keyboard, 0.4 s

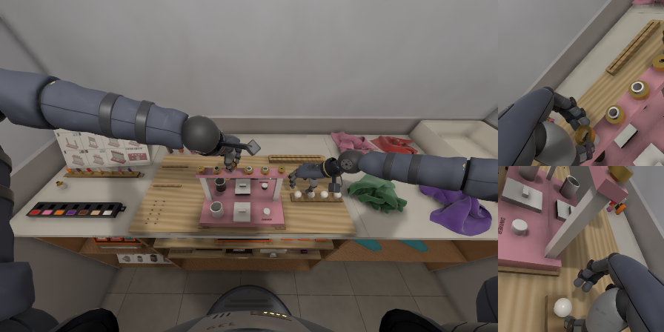R 208 556 383, 0 100 0, -86 0 51, 42, tips 15 18 124, 24 75 125, 7 76 125, -10 40 66, -22 39 60. L -52 393 361, 0 100 2, -26 2 -96, 21, tips 16 -30 123, 23 -65 125, 6 -67 125, -10 -43 56, -22 -42 51. Base. Head 0 48. Camera 1455, 0 74 67, 100 0 0

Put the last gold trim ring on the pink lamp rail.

L> f8 s1 x15
